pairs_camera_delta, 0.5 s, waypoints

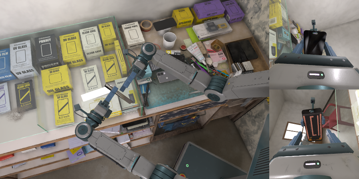R -45 -12 978, -52 81 -28, -22 19 96, 88. L -93 8 961, 52 -80 29, 24 -19 -95, 70. Camera 1166, -1 -44 -90

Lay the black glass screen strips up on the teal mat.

R: position x=-2 y=+2 z=-2 rotation rx=-0.1 ry=-0.2 rz=+0.1 | L: position x=+0 y=+0 z=+0 rotation rx=+0.1 ry=-0.1 rz=+0.1 grip=-10
